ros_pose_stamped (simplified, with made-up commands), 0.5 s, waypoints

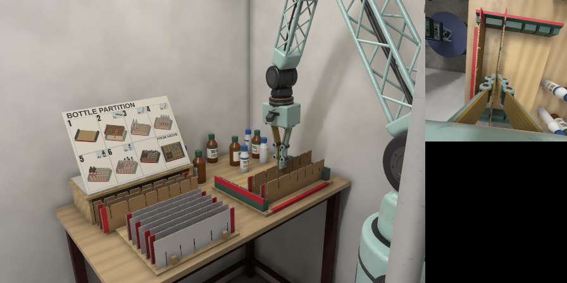R 599 -195 123, 0 -4 -100, 100 0 0, 2. Camera -199 757 620, 75 -58 -31, -62 -78 -4
pose: {position: {x: 0.5994, y: -0.1953, z: 0.1230}, orientation: {x: 0.706, y: 0.708, z: -0.013, w: 0.012}}
gripper: {position: 0.0015}

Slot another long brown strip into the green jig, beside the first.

pose: {position: {x: 0.5997, y: -0.1976, z: 0.1057}, orientation: {x: 0.706, y: 0.708, z: -0.002, w: 0.003}}
gripper: {position: 0.0000}
